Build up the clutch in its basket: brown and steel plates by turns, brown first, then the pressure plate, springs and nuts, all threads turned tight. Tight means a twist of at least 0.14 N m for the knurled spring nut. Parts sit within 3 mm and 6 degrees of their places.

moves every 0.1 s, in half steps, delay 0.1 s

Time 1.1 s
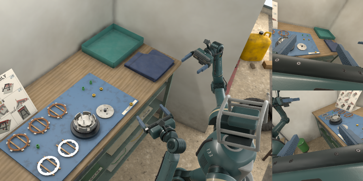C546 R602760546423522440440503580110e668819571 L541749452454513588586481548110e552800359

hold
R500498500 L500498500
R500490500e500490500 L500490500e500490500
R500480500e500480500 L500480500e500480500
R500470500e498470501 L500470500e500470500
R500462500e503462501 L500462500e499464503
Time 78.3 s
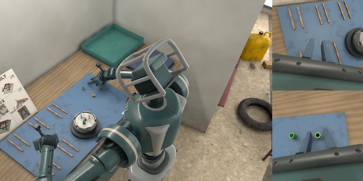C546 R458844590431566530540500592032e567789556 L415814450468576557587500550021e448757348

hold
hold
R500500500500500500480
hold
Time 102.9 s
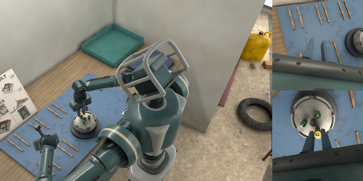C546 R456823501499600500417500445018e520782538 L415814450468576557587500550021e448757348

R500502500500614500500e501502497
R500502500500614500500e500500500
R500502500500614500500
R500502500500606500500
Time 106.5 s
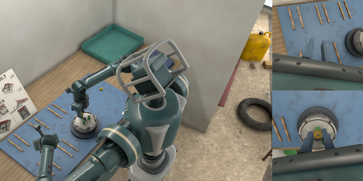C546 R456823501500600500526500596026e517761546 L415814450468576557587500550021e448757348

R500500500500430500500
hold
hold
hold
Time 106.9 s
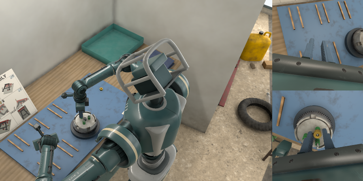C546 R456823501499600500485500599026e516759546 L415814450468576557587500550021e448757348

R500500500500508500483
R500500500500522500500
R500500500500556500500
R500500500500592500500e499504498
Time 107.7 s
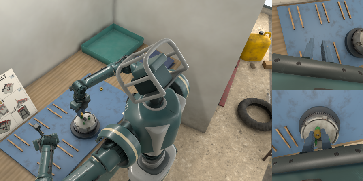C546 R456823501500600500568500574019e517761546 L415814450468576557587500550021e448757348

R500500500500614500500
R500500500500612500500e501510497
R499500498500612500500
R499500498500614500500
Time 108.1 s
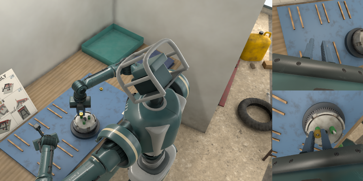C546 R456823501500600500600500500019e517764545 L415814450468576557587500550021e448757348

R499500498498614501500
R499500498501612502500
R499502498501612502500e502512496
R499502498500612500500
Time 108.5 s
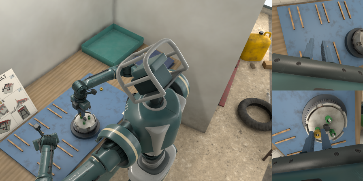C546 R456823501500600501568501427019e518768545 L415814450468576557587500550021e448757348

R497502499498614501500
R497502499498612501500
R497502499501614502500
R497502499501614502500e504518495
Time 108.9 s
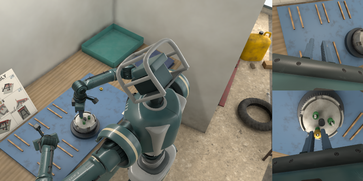C546 R457823501500600500494500400019e519771543 L415814450468576557587500550021e448757348

R498502501500614500500
R498502501500614500500
R498502501501614502500
R498502501501612502500
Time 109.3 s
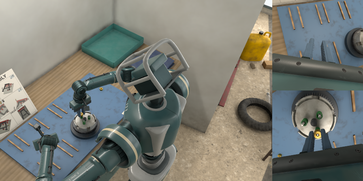C546 R456823501500600500429500430018e519776542 L415814450468576557587500550021e448757348

R498502501501612502500e505520489
R498502501500614500500
R501502502500614500500
R501502502501606502500
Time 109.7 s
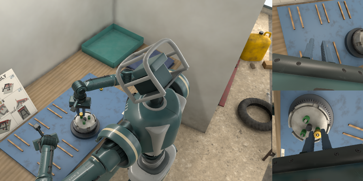C546 R456823501500600500401500514018e520780539 L415814450468576557587500550021e448757348

R501502502500566500500
R501502502500526500500
hold
hold
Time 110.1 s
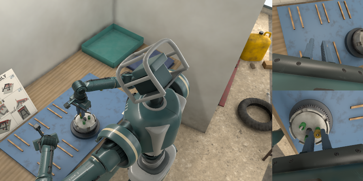C546 R456823501500600500415500552018e521784536 L415814450468576557587500550021e448757348

R501502502500490500510
R501502502500476500508
R500502500500442500500e497482514
R500500500500406500500
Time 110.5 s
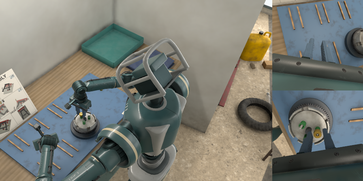C546 R456823501500600500409500542026e521784537 L415814450468576557587500550021e448757348

R500498500500388500500
R500498500500386500500
R500500500500384500500e496472515
R500500500500384500500
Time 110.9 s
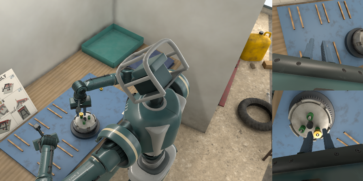C546 R456823501499600500407499465026e520779540 L415814450468576557587500550021e448757348

R500500500500384500500
R500500500500384500500
R500500500500386500500
R500500500499384498500e496476508
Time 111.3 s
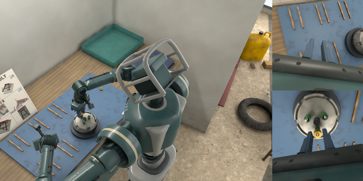C546 R456823501499600500464500407026e519774543 L415814450468576557587500550021e448757348

R500500500502384499500
R500498500500384500500
R500498500500384500500
R500500500500384500500e497480507
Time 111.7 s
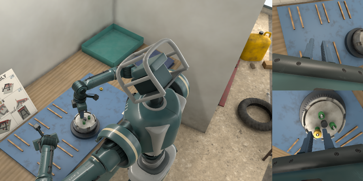C546 R456823501499600500545500411026e518770544 L415814450468576557587500550021e448757348

R500500500500386500500
R500500500500386500500
R498500501500386500500
R500500500500386500500e494480502
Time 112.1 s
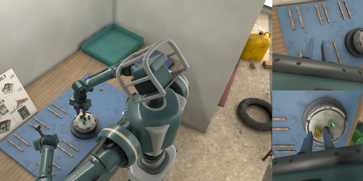C546 R456823501499600500596501473026e518766545 L415814450468576557587500550021e448757348

R500500500500384500500
R500498500500384500500
R500500500500384500500
R500500500501384502500
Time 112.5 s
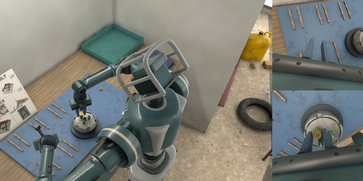C546 R456823501500600500584500554026e517763546 L415814450468576557587500550021e448757348

R500500500501386502500e497482502
R500500500500386500500
R498500501500384500500
R500500500500392500500
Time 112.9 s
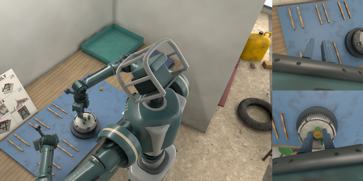C546 R456823501499600500517500599026e517760546 L415814450468576557587500550021e448757348

R500498500500432500500
R500500500500474500500
hold
hold
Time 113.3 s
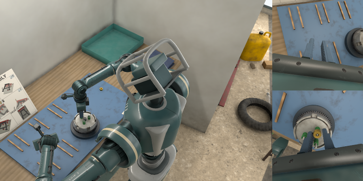C546 R456823501499600500476500597026e516759546 L415814450468576557587500550021e448757348

R500500500500508500483
R500500500500522500500
R500500500500558500500
R500500500500594500500e499504498
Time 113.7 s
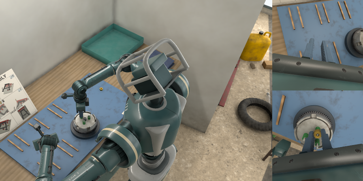C546 R456823501499600500487500599019e516759546 L415814450468576557587500550021e448757348

R500500500500612500500
R500500500500616500500
R500500500500616500500
R500500500500616500500
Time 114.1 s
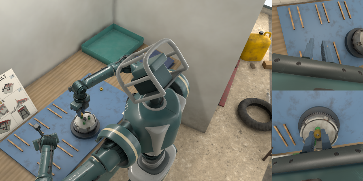C546 R456823501499600500562500578018e517761546 L415814450468576557587500550021e448757348

R500500500500614500500e502508499
R500500500500614500500
R500500500500614500500
R500500500498616501500
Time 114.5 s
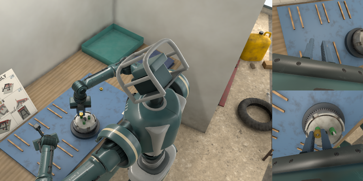C546 R456823501499600501598500518018e517763545 L415814450468576557587500550021e448757348

R499500498498616501500
R499500498500616500500e502512496
R499500498500616500500
R499500498500616500500
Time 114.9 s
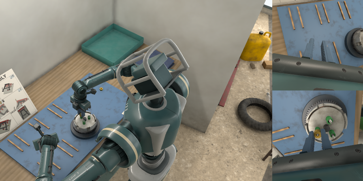C546 R456823501500600500572501431018e518767545 L415814450468576557587500550021e448757348

R499500498500616500500
R500500500500614500500
R498500501500614500500e504518495
R498500501501616502500
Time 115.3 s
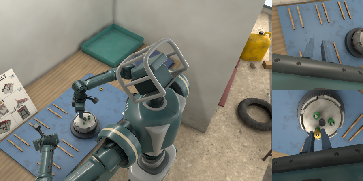C546 R456823501500600500508500400018e519771543 L415814450468576557587500550021e448757348

R498502501501616502500
R498502501500616500500
R498502501500614500500e504518492
R498502501500616500500
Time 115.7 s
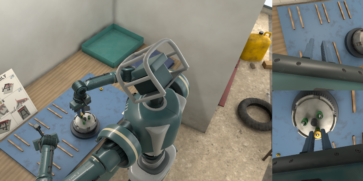C546 R456823501500600500431500428018e519776542 L415814450468576557587500550021e448757348

R500502500500616500500
R500502500500614500500
R500502500500616500500
R500502500500608500500e504522488
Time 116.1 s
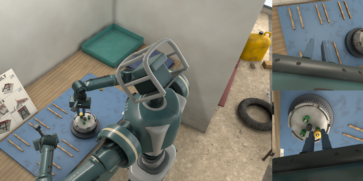C546 R456823501500600500401500513018e520780539 L415814450468576557587500550021e448757348

R501502502500568500500
hold
R501502502500504500500
hold
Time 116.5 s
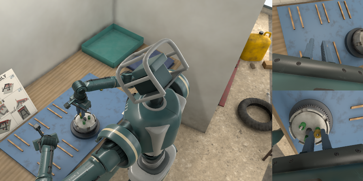C546 R456823501499600500414500552018e520783537 L415814450468576557587500550021e448757348

R500502500500500500510
R500502500500492500508
R500502500500478500500
R500500500500442500500
R500498500500406500500
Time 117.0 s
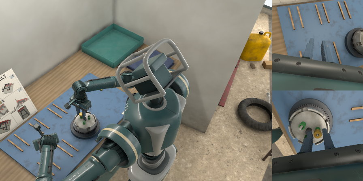C546 R456824501500600500413500548026e521783538 L415814450468576557587500550021e448757348

R500498500500388500500e495470518
R500500500500386500500
R500500500500386500500
R500500500500386500500
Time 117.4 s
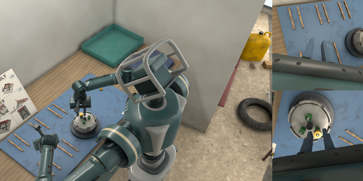C546 R456824501500600500404500474026e520778541 L415814450468576557587500550021e448757348

R500498500500386500500
R500500500500384500500e496472512
R500500500500384500500
R500500500500386500500
